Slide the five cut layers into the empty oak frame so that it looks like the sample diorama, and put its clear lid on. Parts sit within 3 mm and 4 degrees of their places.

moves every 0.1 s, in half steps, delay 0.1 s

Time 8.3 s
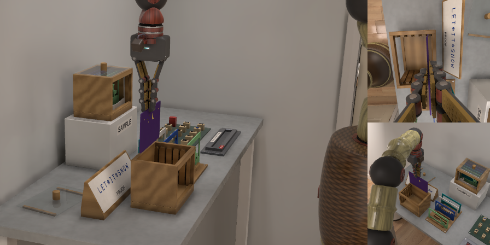C517 R481598626500600500405500530002e580494645

R506520502
R503522502
R502526501
R504530501
R504540501
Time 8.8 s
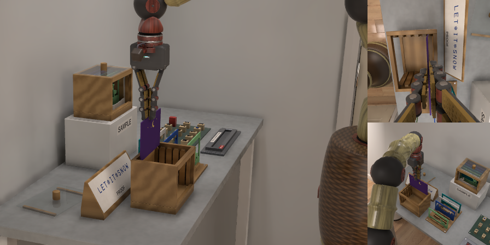C517 R481604626501600501405501530002e578496644

R504550501
R503562502
R502566501
R503562502
R504552501
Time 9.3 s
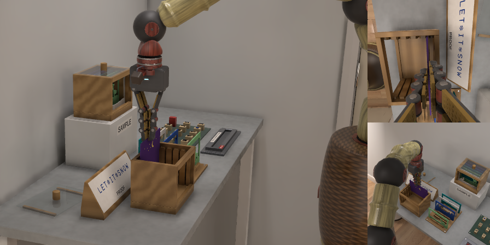C517 R481619626502600501405501530002e574501643

R504532501
R504518501
R504506501
hold
hold
